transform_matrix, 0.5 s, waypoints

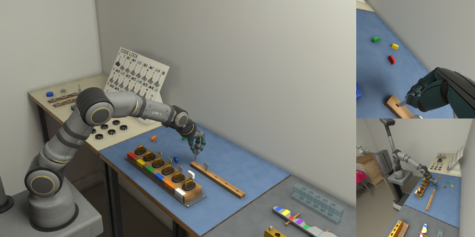R 600 -78 82, 1 0 -100, 100 -1 1, 0, tips 12 34 104, 18 44 106, 3 46 105. Base. Camera -201 -900 823, 58 67 -47, 76 -65 1
matrix: 0.008 1.000 0.006 0.600 1.000 -0.008 0.000 -0.078 0.000 0.006 -1.000 0.082; gripper: 0.000; thumb: 0.012 0.034 0.104; index: 0.018 0.044 0.106; middle: 0.003 0.046 0.105
base: 0.000 0.000 0.000

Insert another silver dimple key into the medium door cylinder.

matrix: 0.044 0.998 0.036 0.497 0.999 -0.044 0.000 0.079 0.002 0.036 -0.999 0.126; thumb: 0.013 0.044 0.101; index: 0.017 0.037 0.103; middle: 0.003 0.044 0.104
